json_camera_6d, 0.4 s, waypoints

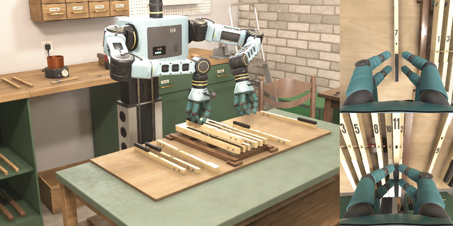R 115 27 1766, -1 97 25, -78 15 -61, 4, tips 19 -10 130, 19 11 130, -19 10 130, -19 -10 130. L 338 -5 1898, 18 98 -2, -79 13 -60, 22, tips 19 19 131, 19 -19 131, -19 -19 132, -19 19 131. Base. Camera 652, -2 -96 -29
{"right": {"position": [0.115, 0.027, 1.766], "rotation": [0.625, 0.203, -0.754, -0.780, 0.148, -0.608], "gripper": 0.004, "thumb": [0.019, -0.010, 0.130], "index": [0.019, 0.011, 0.130], "middle": [-0.019, 0.010, 0.130], "ring": [-0.019, -0.010, 0.130]}, "left": {"position": [0.338, -0.005, 1.898], "rotation": [0.592, -0.120, -0.797, -0.786, 0.132, -0.604], "gripper": 0.022, "thumb": [0.019, 0.019, 0.131], "index": [0.019, -0.019, 0.131], "middle": [-0.019, -0.019, 0.132], "ring": [-0.019, 0.019, 0.131]}, "base": [0.000, 0.000, 0.000]}

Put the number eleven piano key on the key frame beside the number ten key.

{"right": {"position": [0.115, 0.033, 1.770], "rotation": [0.624, 0.164, -0.764, -0.781, 0.151, -0.606], "gripper": 0.000, "thumb": [0.019, 0.012, 0.118], "index": [0.018, -0.025, 0.104], "middle": [-0.019, -0.025, 0.104], "ring": [-0.019, 0.026, 0.104]}, "left": {"position": [0.339, -0.005, 1.898], "rotation": [0.592, -0.120, -0.797, -0.786, 0.133, -0.603], "gripper": 0.022, "thumb": [0.019, 0.019, 0.132], "index": [0.019, -0.019, 0.131], "middle": [-0.019, -0.019, 0.131], "ring": [-0.019, 0.019, 0.131]}, "base": [0.000, 0.000, 0.000]}
